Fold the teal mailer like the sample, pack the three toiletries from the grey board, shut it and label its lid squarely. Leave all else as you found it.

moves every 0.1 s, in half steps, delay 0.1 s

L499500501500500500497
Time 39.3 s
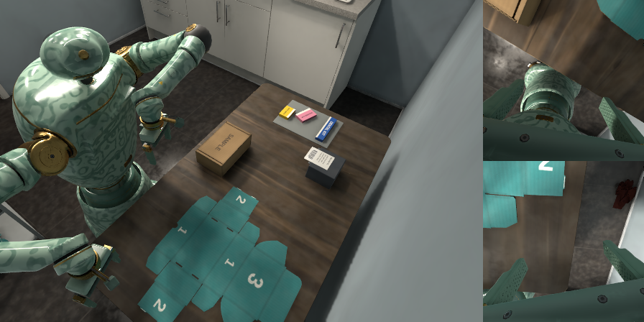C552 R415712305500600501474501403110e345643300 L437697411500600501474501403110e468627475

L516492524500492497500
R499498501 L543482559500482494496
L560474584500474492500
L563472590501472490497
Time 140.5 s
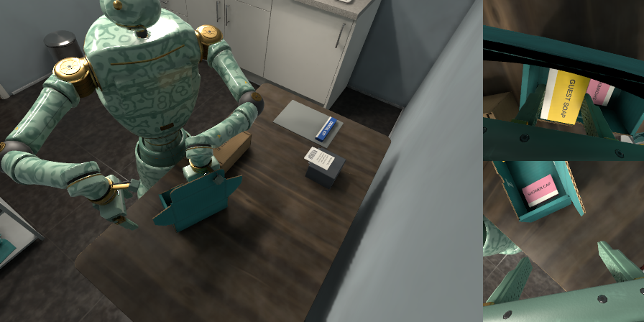C552 R427694351523596514537505407096e351660370 L476720386500600500415500448050e515670446

L500590503
L500560503
L500528503
L499508501
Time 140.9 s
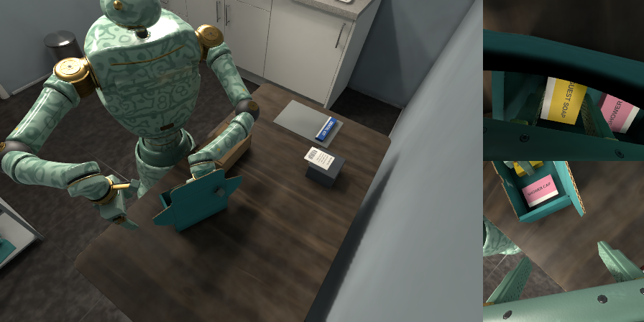C552 R427694350523596514537505407096e351660370 L476736387500600501415500448050e512681449

L500502500500500500511
L500500500
hold
hold
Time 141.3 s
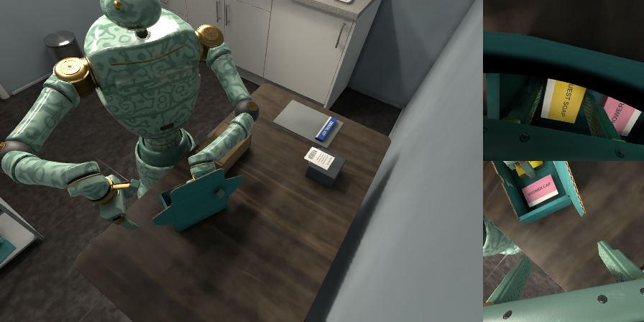C552 R427694350523596514537505407096e351660370 L476737387500600500414500448061e512682449

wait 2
L500454503
L500410503
L506392506
L517402517500504500500e531444500
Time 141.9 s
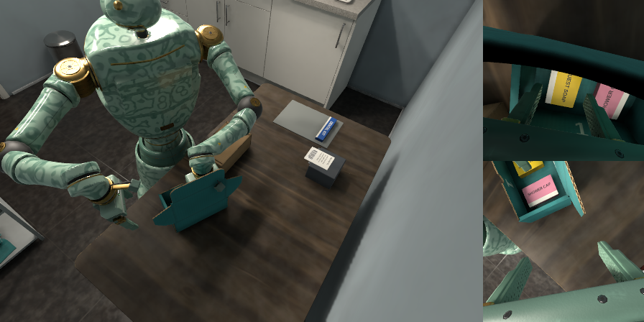C552 R427694351523596514537505407096e351660370 L476725387500600500414500448061e514677448

L550434540500512500500e554470531
L581470563500520500500e574492561
L597490575500522500500e579504580
L600496578501524499500e573506588
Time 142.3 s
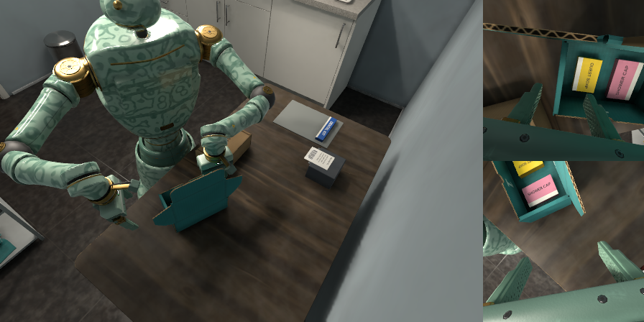C552 R428694351523596514537505407096e351660370 L489714396500600499410500457061e525670454

L600496578503524500500e566506593
L600498578503524500500e558504596
L600498578501524499500e551502600
L600498578501524499500e541502601
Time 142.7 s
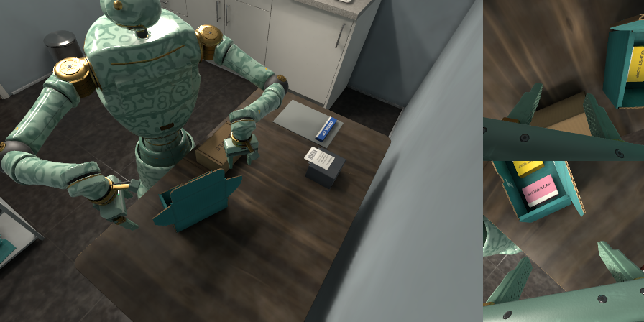C552 R427694350523596514537505407096e351660370 L510713413500600500404500473061e540671474

L600498578500524500500
L600498578500524500500
L600498578501522499500
L600498578501522499500
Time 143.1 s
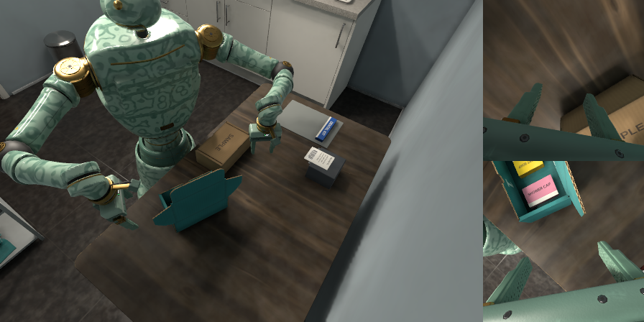C552 R428694351523596514537505407096e351660370 L531713429499600499400499491061e547671496

L597498578501524499500e505490589
L597496578501524499500
L598498577501524499500
L598498577500522497500
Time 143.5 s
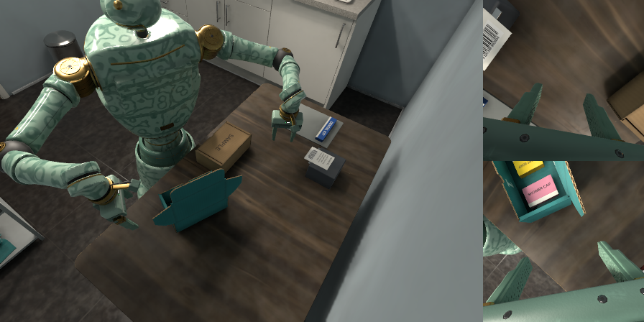C552 R428694351523596514537505407096e351660370 L552712446499600500400499508061e548668515

L598498577500524497500
L598496577500524500500
L597496575500524500500
L597498575500524497497
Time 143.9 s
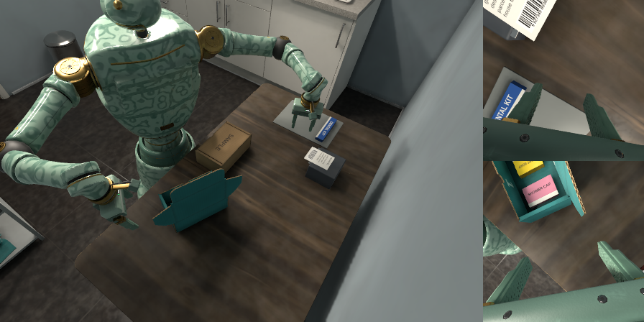C552 R427694351523596514537505407096e351660370 L573712463499600500403499525061e547663529

L598498577500524497500
L598498577500524497500
L598496577500524497500
L598498574501524499500
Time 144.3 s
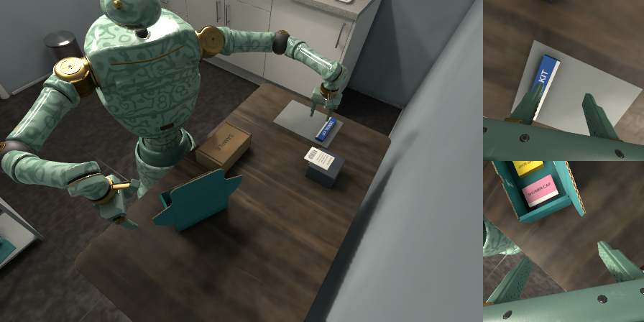C552 R427694351523596514537505407096e351660370 L594712479500600500409500542058e546659534

L598498574501524499500
L591498570500522497500
L556500543
L519500513503504497500
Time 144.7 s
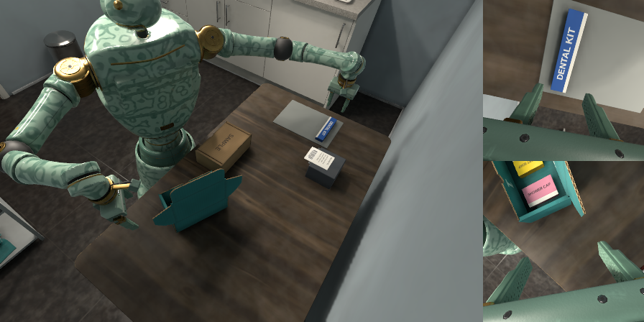C552 R428694351523596514537505407096e351660370 L613711495499600499417500556058e548662526

L501500499503502497500
hold
L500500500500500500500
hold
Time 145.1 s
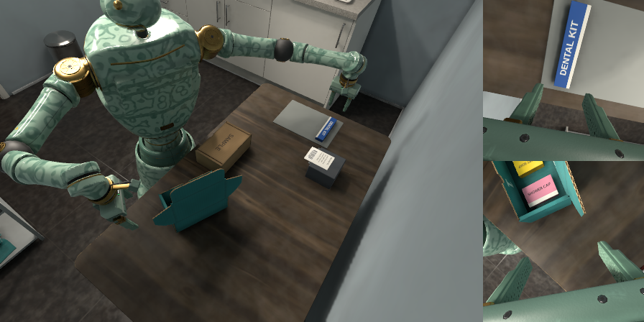C552 R427694351523596514537505407096e351660370 L614711495500600500418500557058e548662524

hold
hold
hold
L483526478500500500497
L467554457
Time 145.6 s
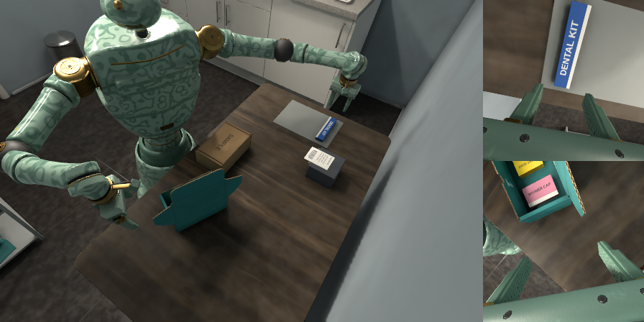C552 R428694351523596514537505407096e351660370 L614712494500600500417500556057e548662524

L463570452500500500497
L468570461
L480568475500500500496
L491564489
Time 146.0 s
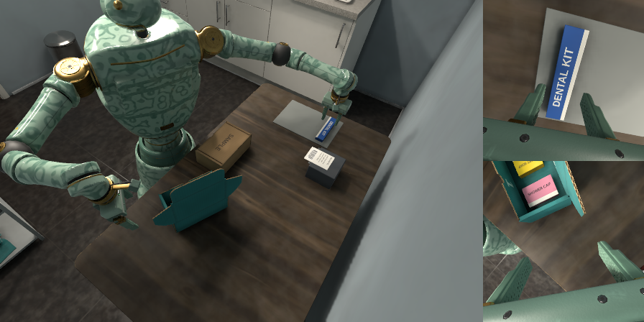C552 R428694351523596514537505407096e351660370 L607727485500600500417500556048e547668525

L499550499500500500497
L499532501
L499514501499500499497
hold
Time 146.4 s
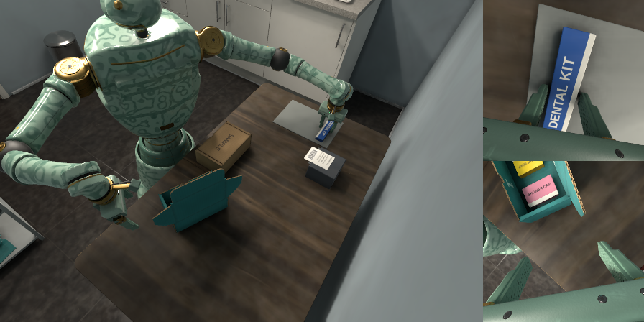C552 R428694351523596514537505407096e351660370 L606736485500600501417500556042e546672523

L501498501500500500497
hold
L500500500500500500497
hold
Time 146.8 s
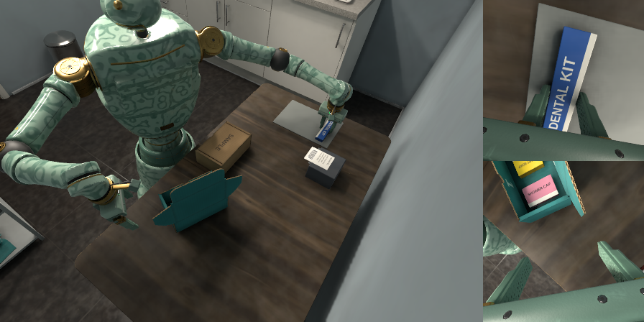C552 R428694351523596514537505407096e351660370 L607737485500600500417500556036e546673523

L499498501500500500497
hold
L500498500500500500497
hold
L499498501500500500497
L499498501
hold
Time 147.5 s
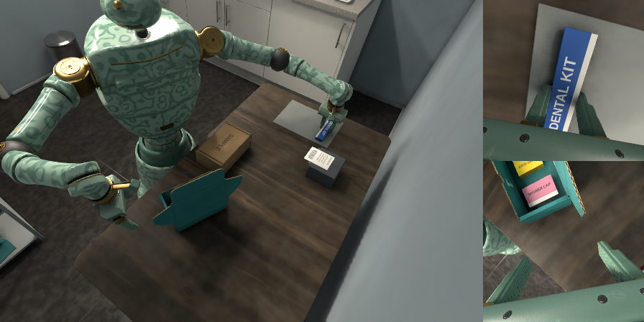C552 R428694351523596514537505407096e351660370 L607736485500600500417500557035e546673523

hold
L500456500
L499410499
L493388499
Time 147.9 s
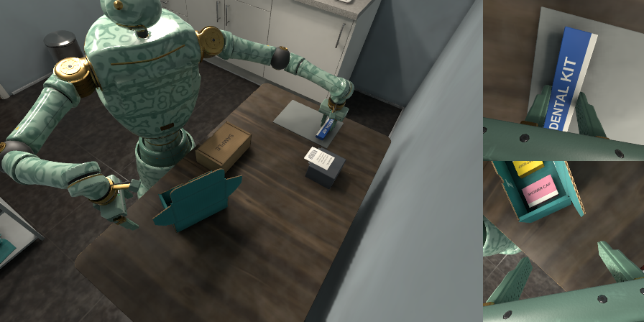C552 R428694350523596514537505407096e351660370 L607730484500600500417500556035e546671524

L484396493499502501500
L457420472499504501500
L426448450500506500500
L405476437501508501500
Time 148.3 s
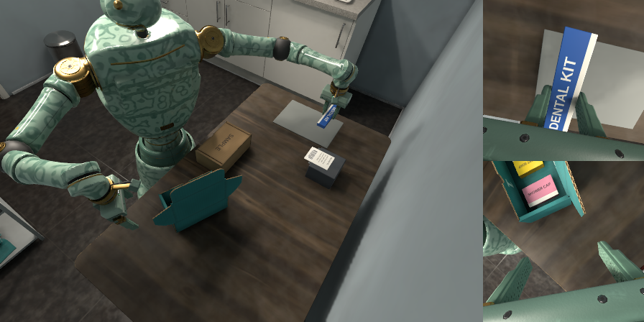C552 R428694351523596514537505407096e351660370 L601711480501600500418501558035e547663528

L397494433500510503500
L395504430500510503500
L393504429499508501500
L393504429499508501500
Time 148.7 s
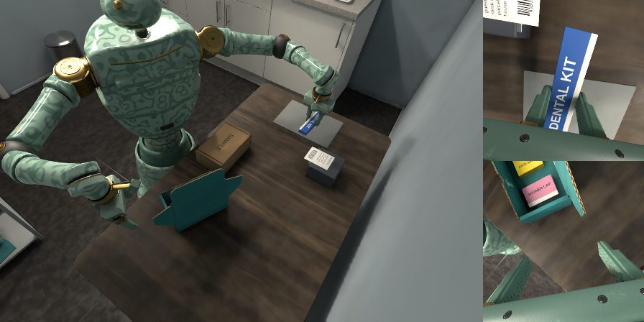C552 R428694351523596514537505407096e351660370 L579710465501600500422500563035e547662530

L393502429500510503500
L395502428500510503500
L395502428499508501500
L396502429499508501500
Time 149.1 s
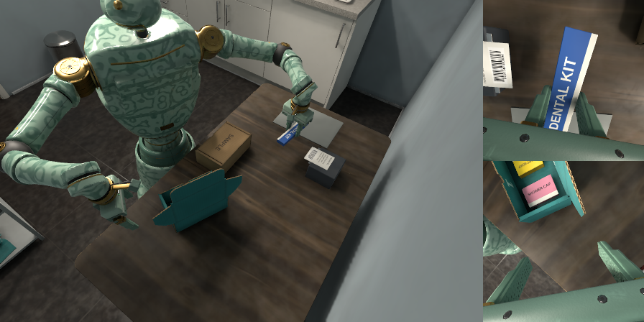C552 R428694351523596514537505407096e351660370 L557710450500600500427500568035e548666522

L397502430501510501500
L396502432501510501500
L396502432499508501500
L397502430499508501500e483520408
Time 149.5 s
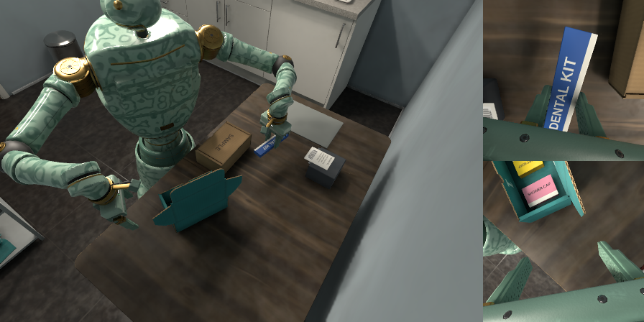C552 R428694350523596514537505407096e351660370 L535711435500600501431500573035e548671506

L397502430500510500500e476518401
L397502430500510500500e471512401
L397500430499508501500e464508403
L396502432499508501500e455506403
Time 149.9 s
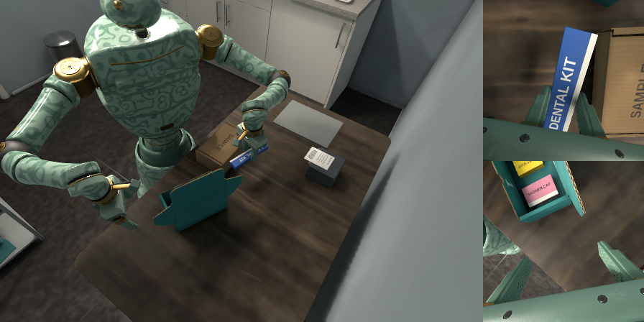C552 R427694350523596514537505407096e351660370 L513712419500600501436500577035e543674486

L396502432499508501500e448506404
L397502430499510501500e440504407
L397502430499510501500e431504410
L397502430499508501500e423502416
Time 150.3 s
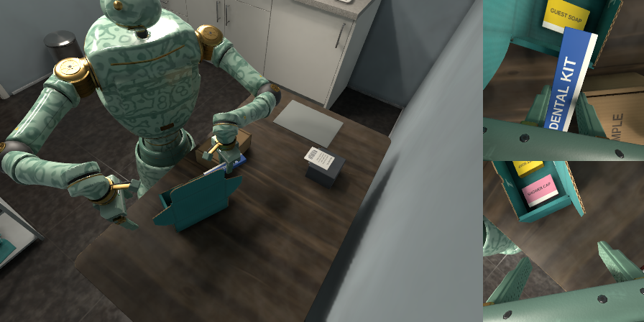C552 R428694350523596514537505407096e351660370 L491713404500600501442500581035e532675464

L397502430499508501500e414502422
L397500430499508501500e406500428
L403502436497508500500e405500437
L440502461497506500500e439502465
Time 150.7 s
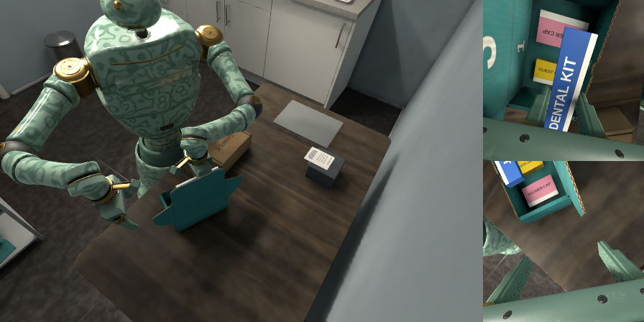C552 R427694350523596514537505407096e351660370 L470713389500600501446499584035e514674447

L480500486
L501500499499500501500
L501500501
L500506500
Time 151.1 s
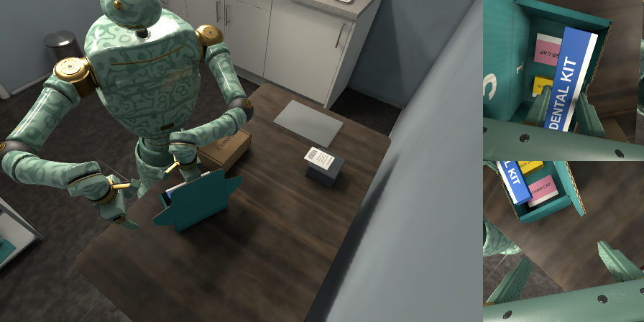C552 R428694351523596514537505407096e351660370 L465713386500600500448500585035e506674442

L503536497
L503568494
L503578494
L500570497
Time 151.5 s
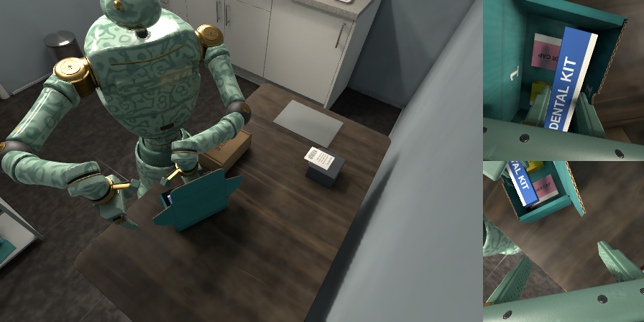C552 R428694350523596514537505407096e351660370 L465723385500600500448500585035e504680444

L500548500
L501524501
L500508500
L500502500500500500512
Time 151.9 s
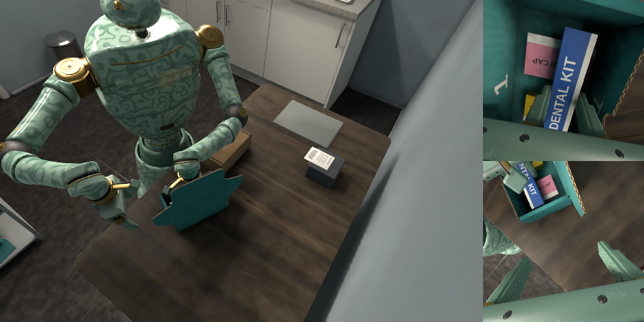C552 R427694350523596514537505407096e351660370 L465732384500600500448500585035e502686446

hold
hold
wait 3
R499494501 L500494503
R499478501499500499500e496476504 L500480503e504472501
